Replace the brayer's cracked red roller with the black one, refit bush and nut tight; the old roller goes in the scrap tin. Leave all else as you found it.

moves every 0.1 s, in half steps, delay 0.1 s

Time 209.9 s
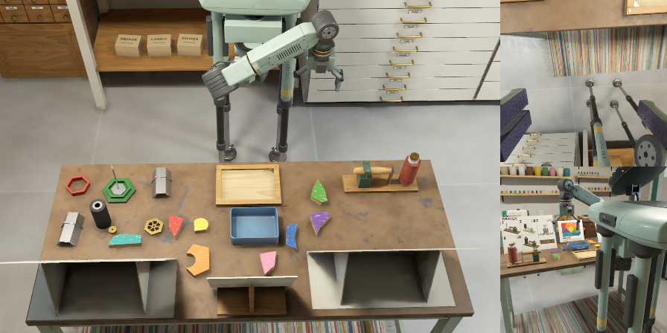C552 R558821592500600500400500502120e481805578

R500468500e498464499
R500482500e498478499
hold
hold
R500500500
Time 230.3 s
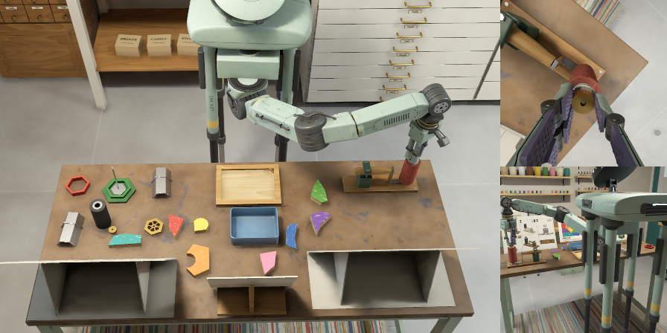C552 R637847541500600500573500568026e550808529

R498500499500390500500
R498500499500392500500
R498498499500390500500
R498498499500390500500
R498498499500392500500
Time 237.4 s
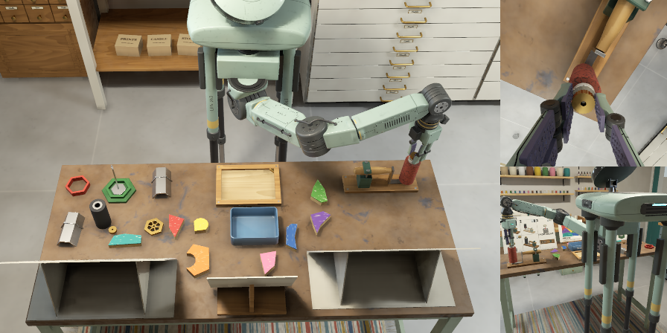C552 R637846541500600500443500582026e552813528

R499500497500388500500
R499498497500388500500
R499498497500390500500e497494501
R499498497498392499500
R501498498498390499500
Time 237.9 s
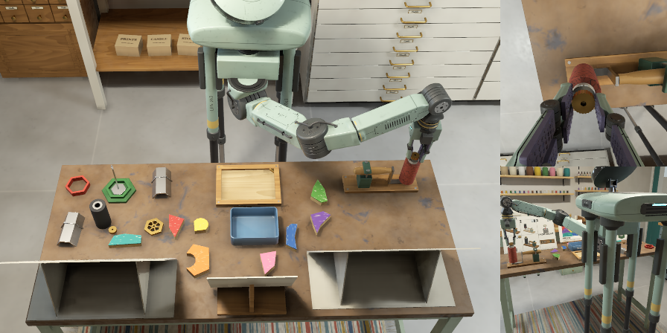C552 R637846541500600501400500493026e552815528

R501498498500392500500
R501498498500390500500e497496501
R501498498500390500500e495488502
R501498498500394500500
R501498498500406500500
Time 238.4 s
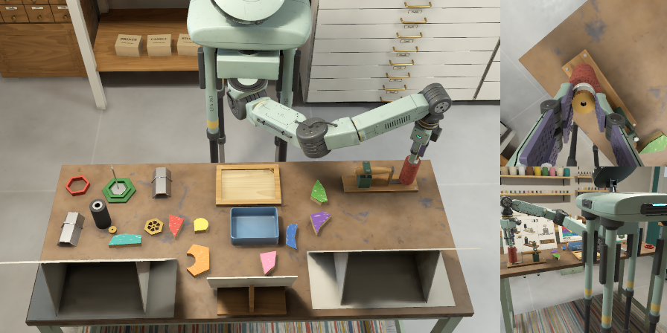C552 R637846541500600500452500412026e552814528

R500498500501424498515
R500498500501458498508
R500500500500484500500
hold
R500500500500506500500
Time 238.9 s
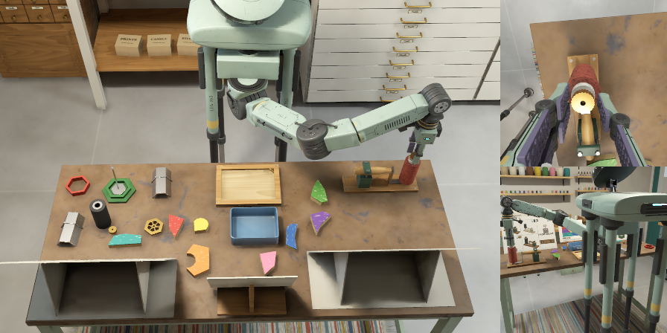C552 R637846541500600500496500400034e552815527

R500500500500530500500
R500500500500556500500
R500500500500582500500
R500500500500602500500
R500500500500610500500
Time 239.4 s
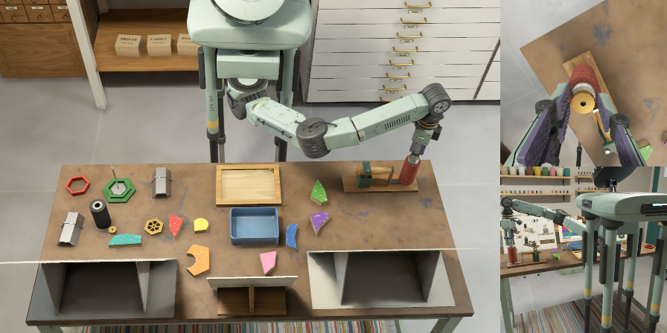C552 R637846541500600500450500413034e552814528

R500500500500610500500
R500500500500610500500
R500500500500612500500
R500500500500612500500
R500500500500610500500
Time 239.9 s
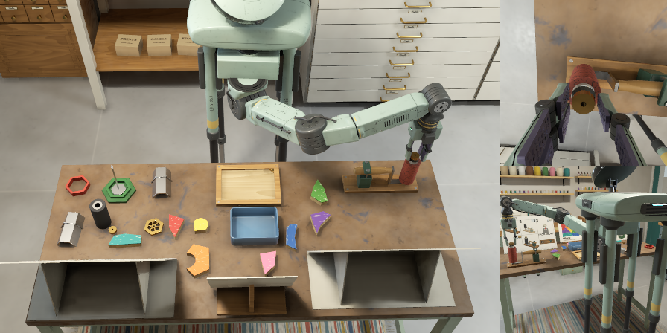C552 R637846541500600500400500497034e551811528

R500500500500612500500
R500498500500610500500
R500498500501610498500
R501500498500610500500
R500500500500610500500
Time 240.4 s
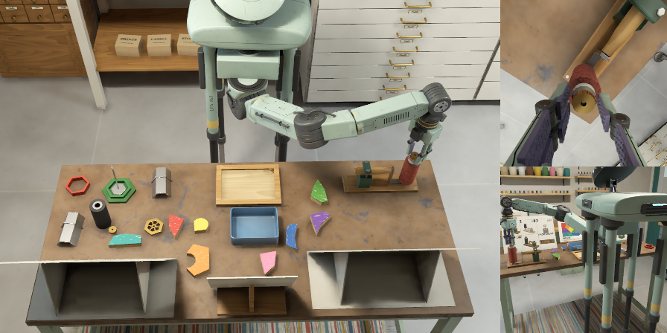C552 R637846541500600500445500584034e550806530

R500500500500610500500
R498500499500608500500e498500499
R500500500500612500500
R500502500500608500500e498502499
R500498500500612500500e499504497
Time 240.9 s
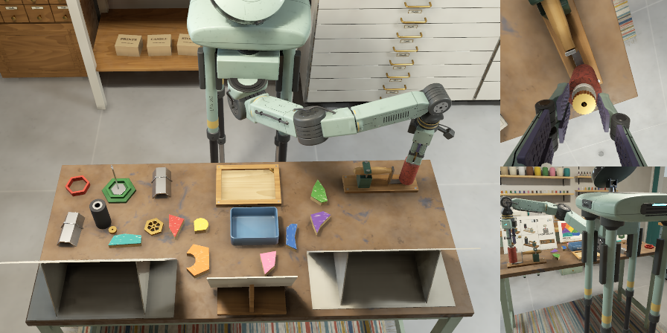C552 R637846541500600500543500590034e549804531

R500500500500612500500
R500500500500610500500e500498500
R500500500500610500500e501502498
R500502500500606500500
R500500500500592500500
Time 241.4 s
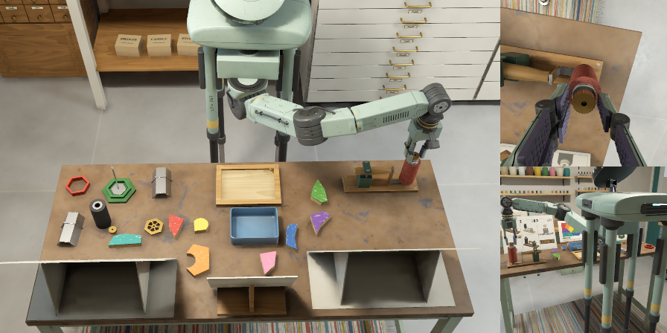C552 R637846541500600500600500510034e549804530

R499498502500572500484e501508498
R500500500500542500500
hold
hold
hold
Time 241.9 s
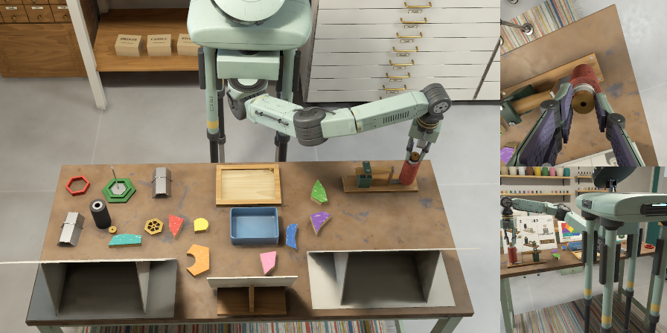C552 R637846541500600500594500466027e549805531

hold
hold
hold
R500498500500472500500
R500498500500440500500
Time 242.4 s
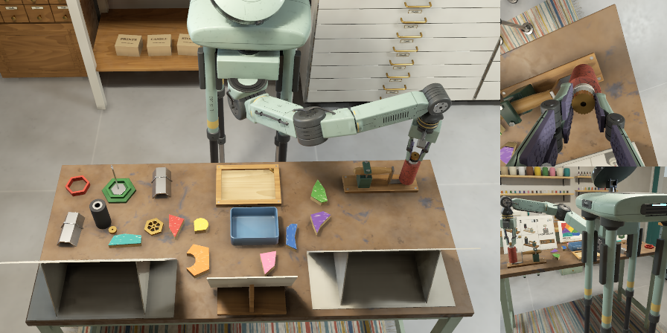C552 R637846541500600500595500469026e549805530

R498498499500414500500
R498498499500398500500
R498498499500392500500
R500496500500390500500
R498496499500390500500
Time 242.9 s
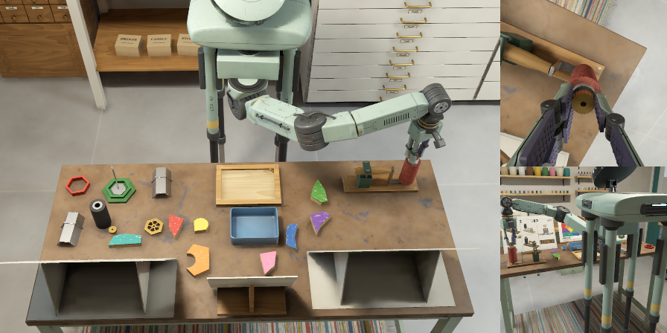C552 R637846541500600500585500552026e550808529

R498496499500390500500
R498496499498390499500
R498496499500392500500
R498496499500390500500
R498494499500390500500
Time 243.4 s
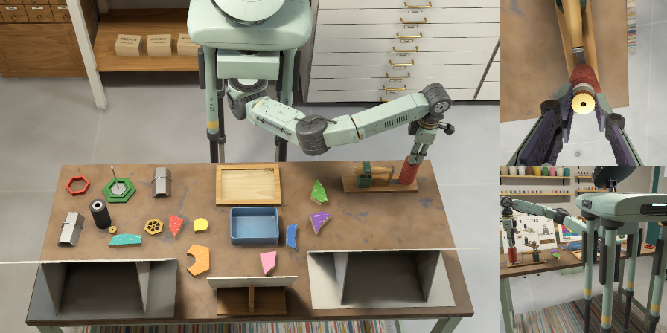C552 R637846541500600500500500600026e551812528

R498494499500390500500
R498494499500388500500
R501494498500388500500
R501494498500390500500e499494502
R501492498500392500500
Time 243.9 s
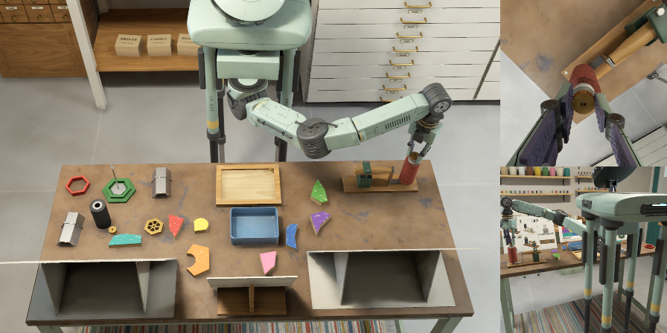C552 R637846541500600500415500553026e552815528

R501492498500388500500
R501492498501390498500
R500492500501392498500
R500492500500390500500e496486505
R500492500498390499500e496484505
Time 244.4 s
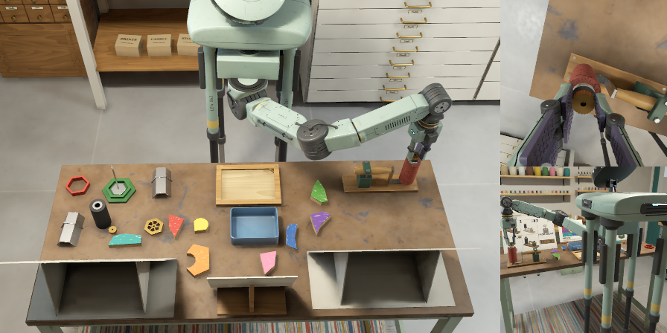C552 R637846541500600500411500454026e553816527

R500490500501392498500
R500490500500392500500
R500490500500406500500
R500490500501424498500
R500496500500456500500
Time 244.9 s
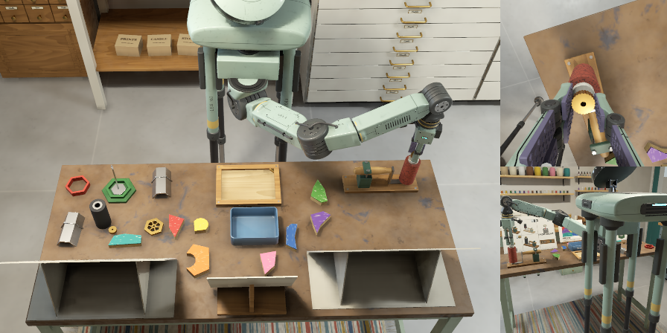C552 R637845541500600500483500401026e553815528

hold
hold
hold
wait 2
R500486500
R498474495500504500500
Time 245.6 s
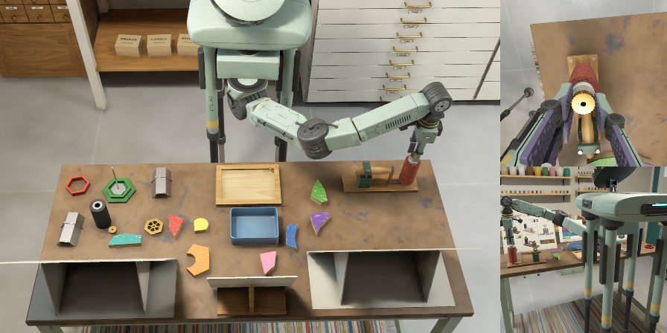C552 R637845541500600500496500400026e553816528

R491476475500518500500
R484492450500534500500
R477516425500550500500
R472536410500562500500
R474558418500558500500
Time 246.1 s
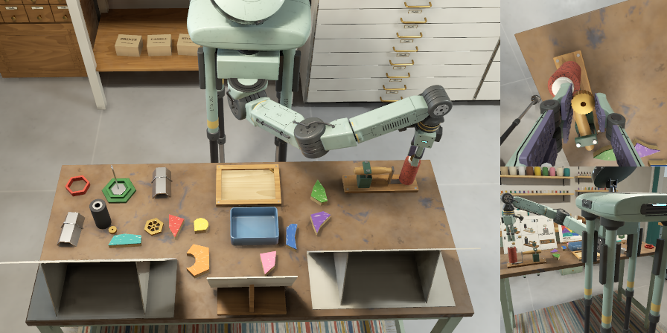C552 R634842531500600500473500404027e550814526

R480574440500544500500e461524469
R488586462498528499500e468522474
R493594480498516499500e475530477
R498598490
R499592497
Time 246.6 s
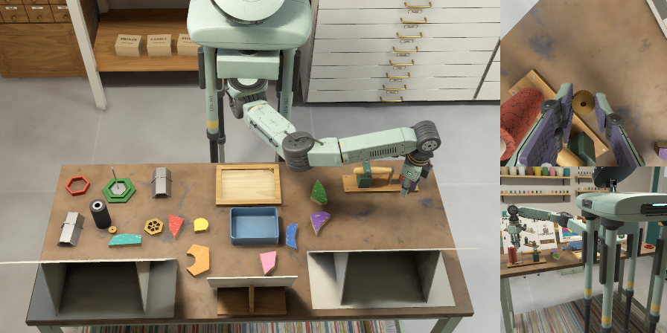C552 R629863517500600500440500420026e541821518

R500576500
R500554500
R498536499
R500520500
R500508500
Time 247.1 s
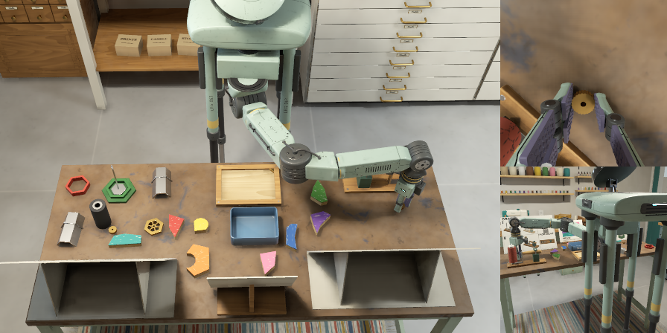C552 R629881516500600500439500420026e539830515

R500502500500500500515
R500500500500500500510
hold
hold
hold
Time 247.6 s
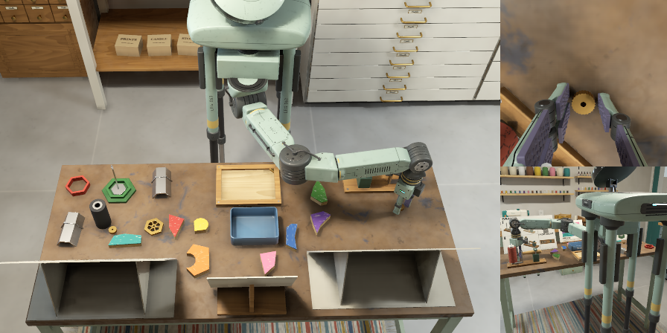C552 R629882516500600500439500420036e539830515

hold
R500486500500500500510
R500468500
R500444500
R500428500
R499418502
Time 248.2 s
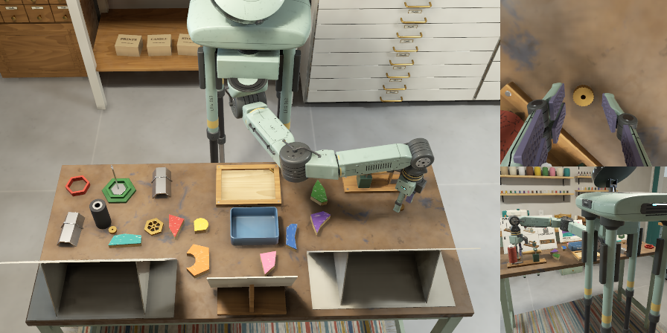C552 R629876516500600500439500420046e539827516

R501418503
R504418510
R507422520
R513422542
R521430565
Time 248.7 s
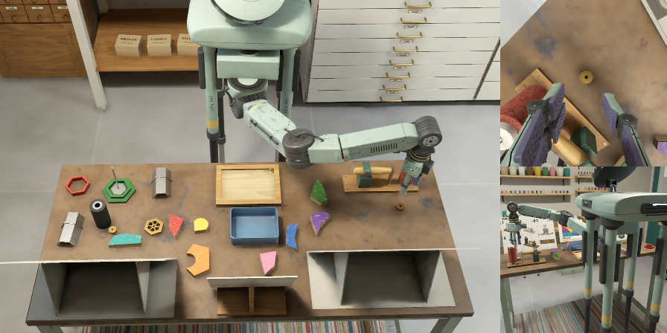C552 R629854518500600500439500420046e542816520

R526442582
R527458585
R523474570
R516496550
R508528523
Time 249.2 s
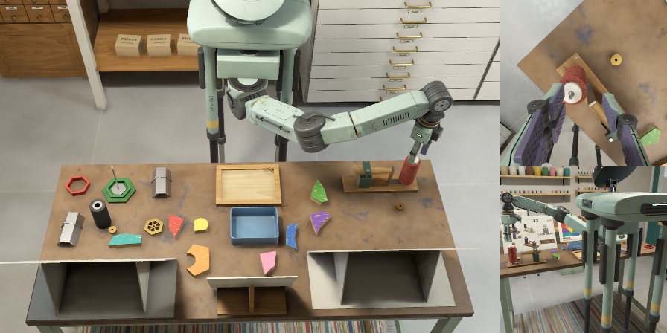C552 R636840538500600499440500420046e551809529

R503552508
R500552500
R500534500
R500516500
hold
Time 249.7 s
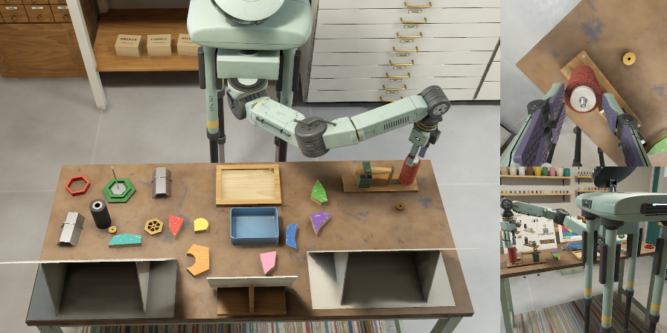C552 R637850541500600500439500420046e551813527

hold
R500500500500500500476
hold
hold
hold
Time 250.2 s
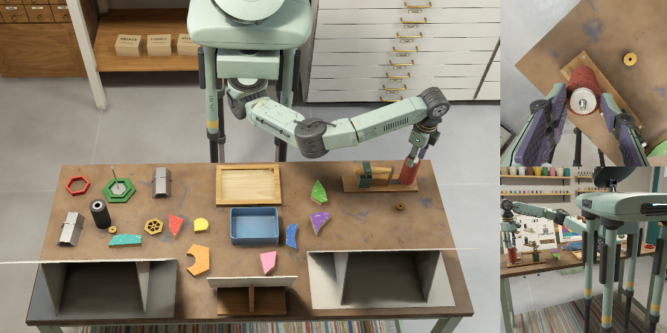C552 R637850541500600500439500420039e551814527

hold
hold
hold
hold
hold
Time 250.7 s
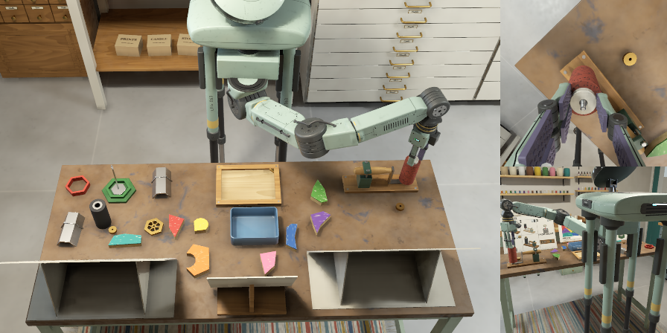C552 R637850541500600500439500420030e551814527

hold
R500484500
R500466500
R498448499500502500500
R495442496500508500500
R486458486500532500500
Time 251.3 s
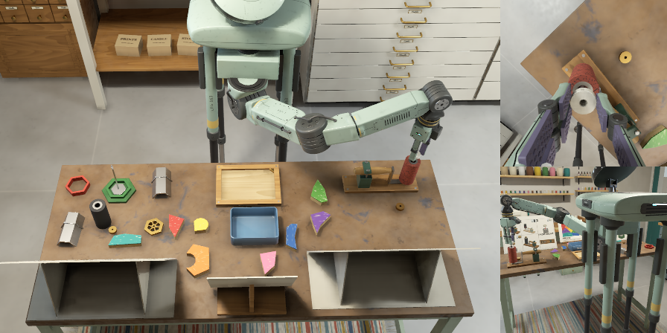C552 R636842541500600500438500421030e551810529

R478484476500560500500
R468516463500586500500
R459538457502602501500
R458546454502606501500
R458546454502608501500
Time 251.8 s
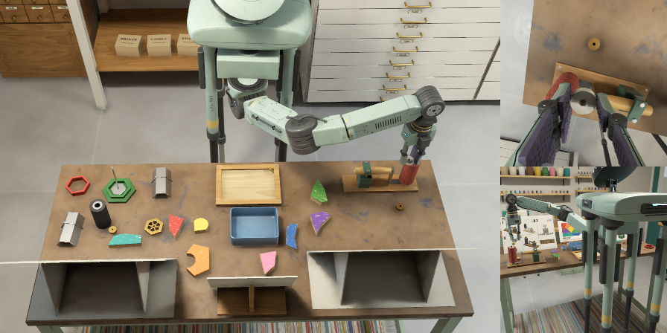C552 R628843532500600500402500480030e544807525

R458550454500610500500
R458554454500610500500
R459566457500604500500
R462578460500596500500
R471588471500574500500e461540473
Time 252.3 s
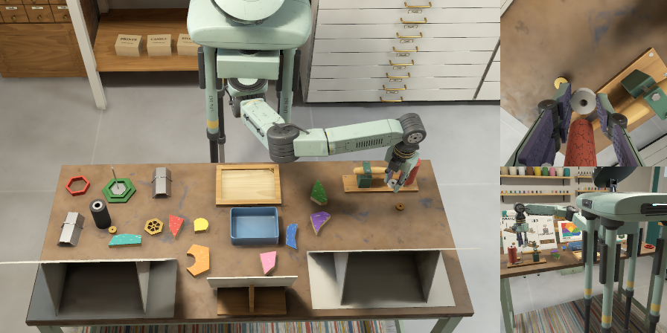C552 R617859520500600500429500571030e529809518

R479590478500552500500e474552474
R489574489500528500500
R497554497500512500500
R500536500
R500522500
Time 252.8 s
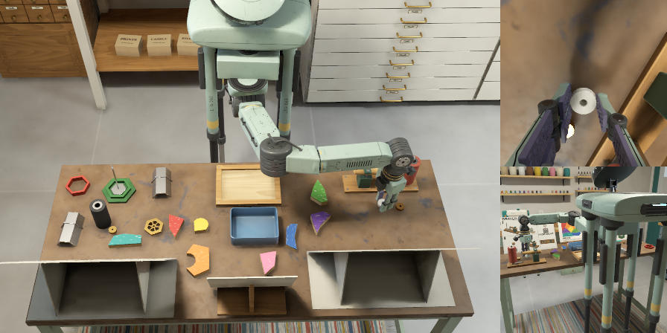C552 R614879516500600500458500591030e524819512

R500510500
R500502500500500500515
R500500500500500500510
hold
R500500500
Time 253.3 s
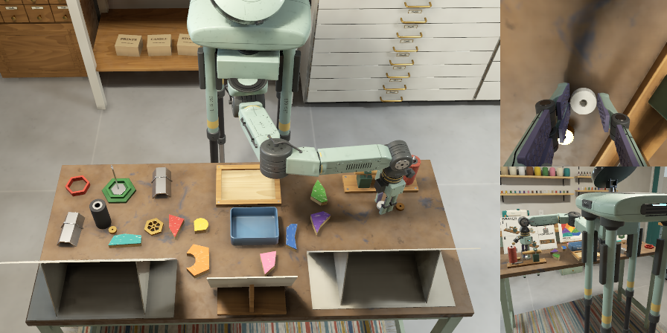C552 R614881516500600500457500590037e523820512

hold
hold
R500482500500500500526
R502462501
R505438504500496500500
R509420510500492500500
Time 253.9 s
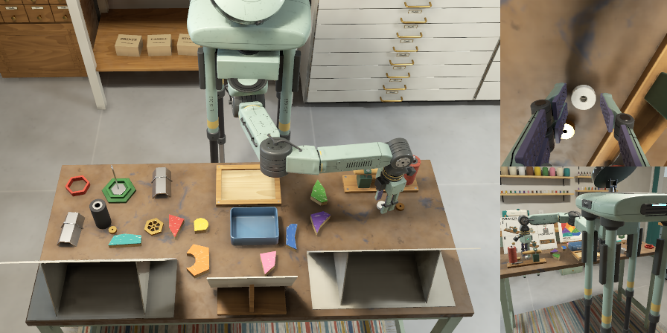C552 R614877516500600500458500591043e523818513

R520410524500482500500
R535406536500472500500
R549410553500460500500
R560414564500450500500
R563422567500448500500
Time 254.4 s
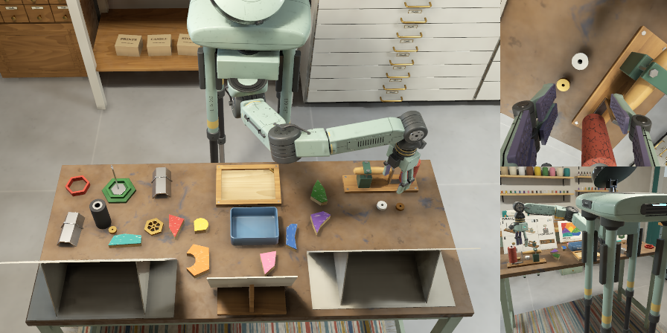C552 R621853524500600500439500579066e532809519

R561434567500450500500
R549474555498460499500
R539516542498468499500
R522560520500482500500
R510584508500492500500
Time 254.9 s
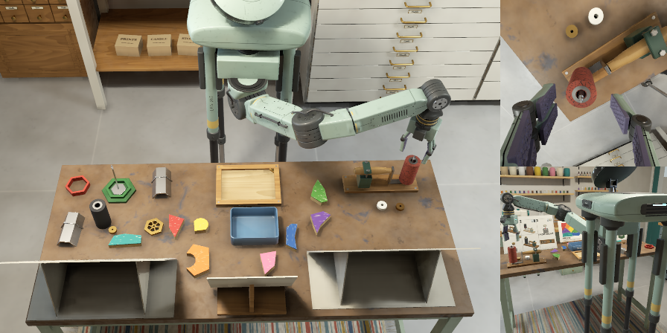C552 R635842540500600500413500548066e549806530

R502574501
R499548502500500500474
R500524500
hold
hold
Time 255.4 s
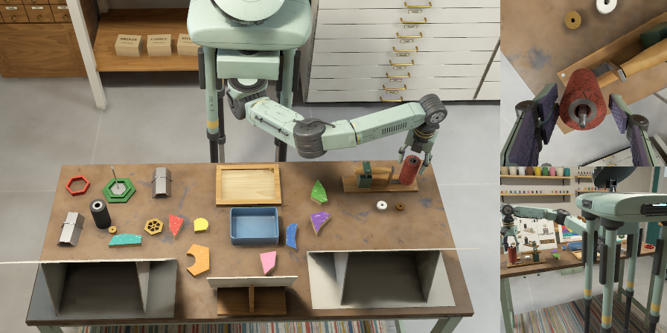C552 R637858541500600500411500545059e549813526

hold
hold
hold
hold
hold
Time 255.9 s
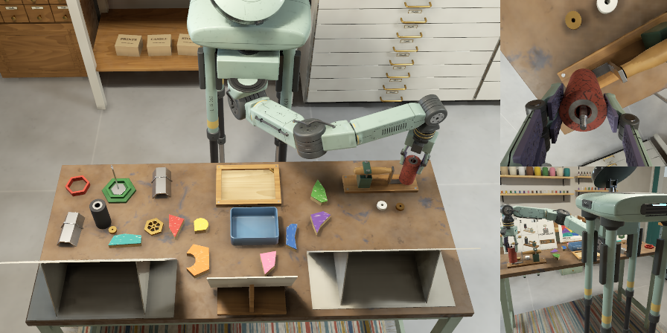C552 R637858541500600500411500545048e549813526

hold
R500484500
R500464500
R500434500
R500410500
R499398502
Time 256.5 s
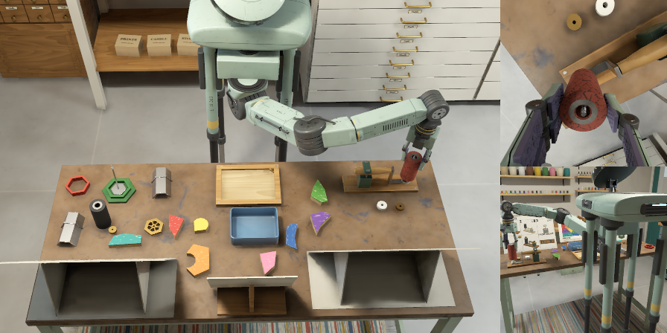C552 R637850541500600500411500545048e550810528

R499396502
R500410500
R496428498
R479458493
R459488485
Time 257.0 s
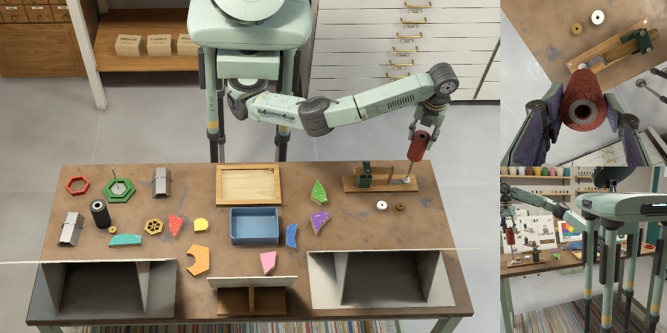C552 R636826541500600500411500545048e553800537

R432508472
R405516463
R390520458
R388520458
R388520456
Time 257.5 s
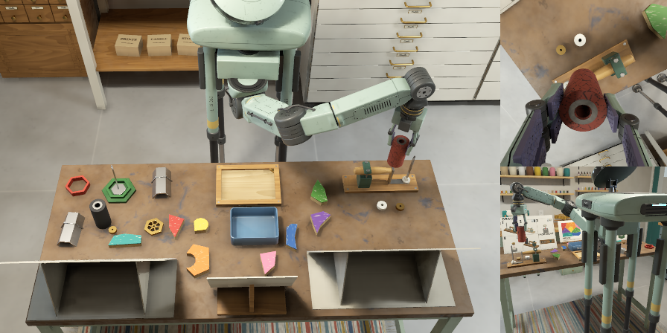C552 R616827533501600499411501545048e532799525

R388520456
R386522457
R386522457
R388520458
R388520458
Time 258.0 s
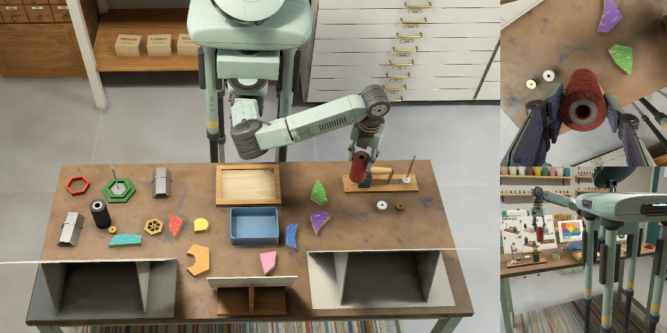C552 R586833522501600499411501545048e501804516

R384522456
R388520456e391516517
R387522455e387504533
R386520457e393510538
R388520458e398506547
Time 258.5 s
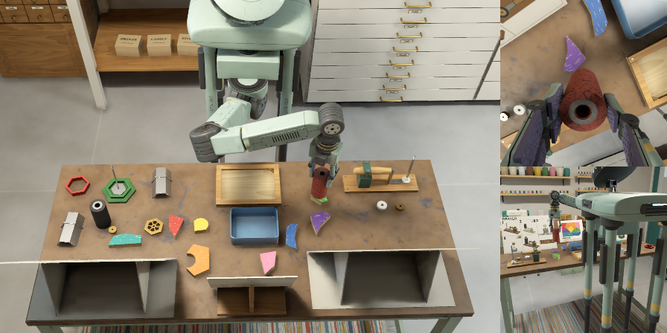C552 R556839510500600500411500545048e471809518

R388520456e406508550
R390520458e413502557
R390520458e422504558
R393518460e433510552
R404516465e445498553
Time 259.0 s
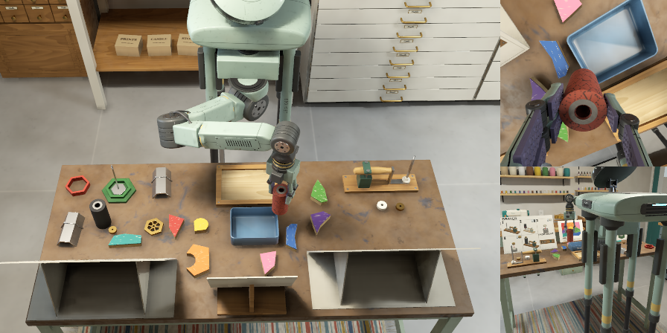C552 R525845498500600500411500545048e446812532

R429512473e463492543
R459506483e483498521
R482502492e492502508
R493500497e497500503
hold
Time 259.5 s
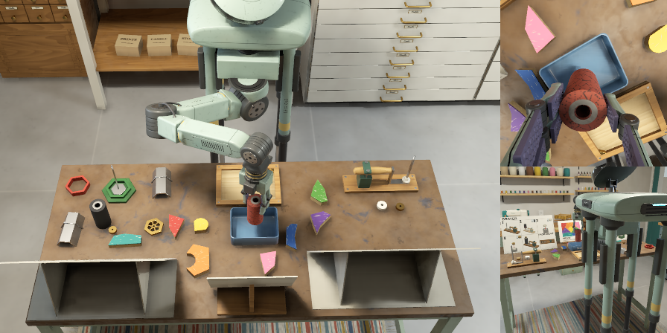C552 R509848492500600500411500545048e437812541

hold
hold
hold
R502510501
R502526501
R500546500
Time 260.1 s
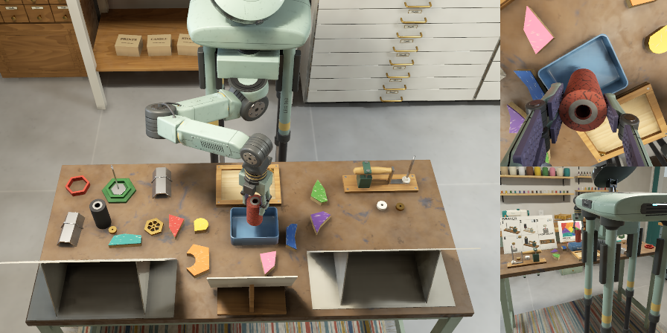C552 R509849492500600500411500545048e437813541

R500560500
R500556500
R500538500
R499526502
R499518502
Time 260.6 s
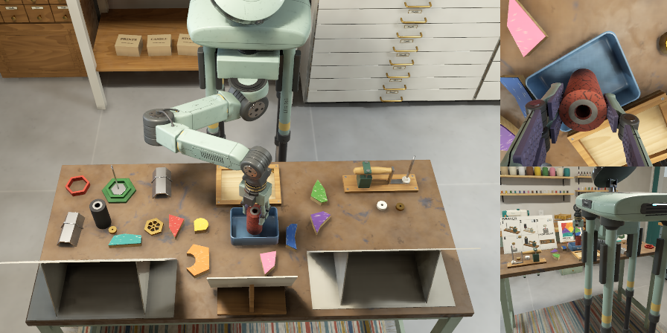C552 R509862492500600500411500545048e435819540

R500510500
R500502500500500500514
R500502500500500500511
hold
hold
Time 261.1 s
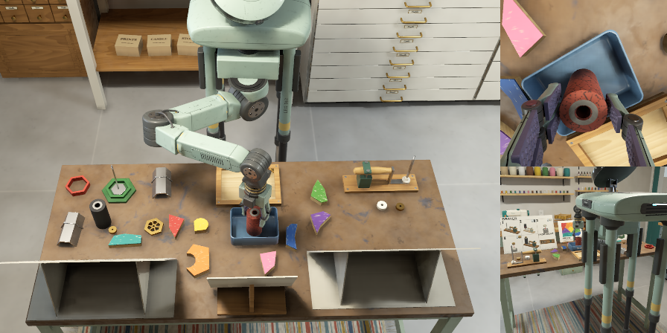C552 R509865492500600500411500545058e434820541

hold
hold
R501482498500500500517
R500464500
R496448500
R485446500500502500500
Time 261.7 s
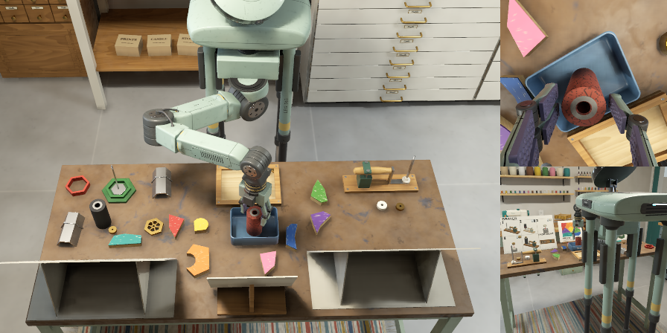C552 R509861492500600500411500545065e435819541

R456462501500504500500
R425484503500506500500e464496550
R394500504501510498500e454484578
R382502503502512501500e454488585
R377502505502510501500
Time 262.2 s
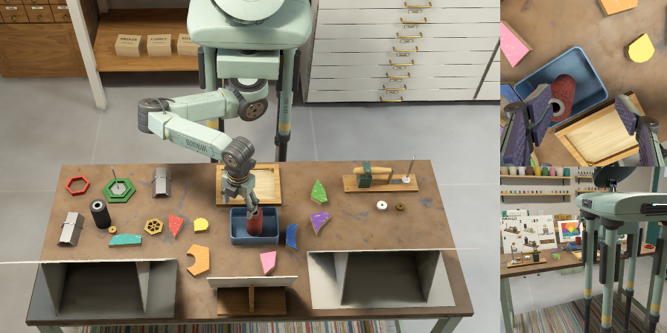C552 R493853493501600500413501550076e428815552

R375502504500510500500e462514571
R375502504499512502500e475486576
R373502503499512502500e481484572
R373500503499510502500
R373502503500510500500
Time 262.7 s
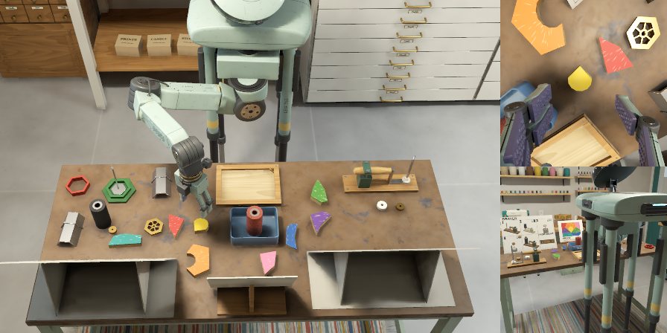C552 R460853494501600500419501558076e420814572

R375502504501512503500
R375502504501512503500
R373502503501512503500e499488528
R373502503499512502500e503478523
R375500504499510502500e502490512
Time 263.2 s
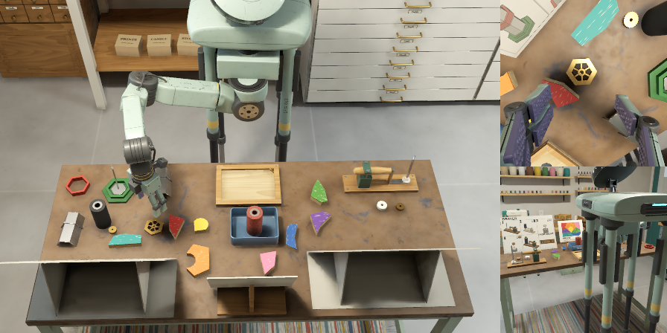C552 R426854495501600501425500566076e417817581

R376502502499510502500
R380504502499510502500
R391502502499510502500
R422500500499508502500
R451500499
